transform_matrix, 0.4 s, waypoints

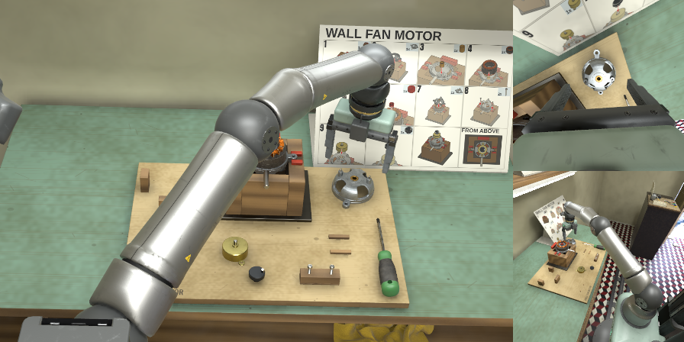R 603 -422 100, -1 1 -100, -35 -94 -1, 106. Base. Camera -701 -164 1191, 76 -3 -65, -1 -100 4
matrix: 0.938 -0.347 -0.007 0.603 -0.347 -0.938 0.009 -0.422 -0.009 -0.006 -1.000 0.100; gripper: 0.106
base: 0.000 0.000 0.000

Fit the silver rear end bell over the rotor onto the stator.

matrix: 0.941 -0.339 0.000 0.600 -0.339 -0.941 0.003 -0.422 -0.001 -0.003 -1.000 0.033
